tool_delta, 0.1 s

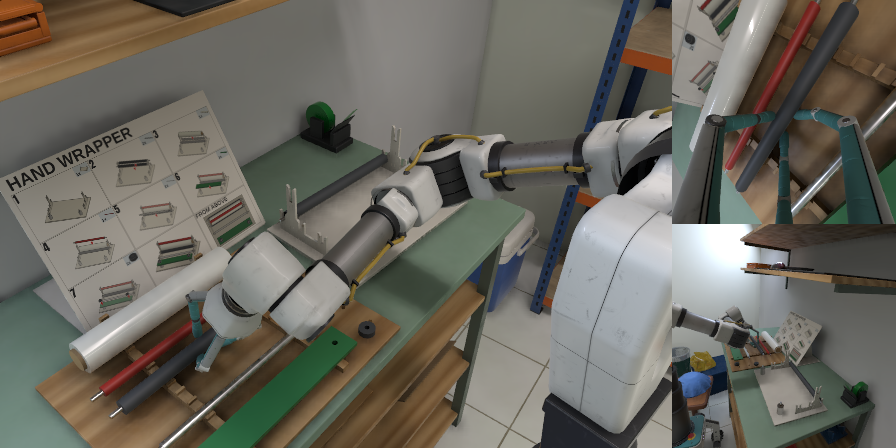R -202 740 628, -40 86 33, 66 52 -54, 31, tips 0 -21 198, 20 11 199, -19 12 200. Base. Camera 1616, 1 62 79, 100 -1 0

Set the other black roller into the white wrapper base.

R501482471500500500485t500514495i496494498m503494498 B500500500
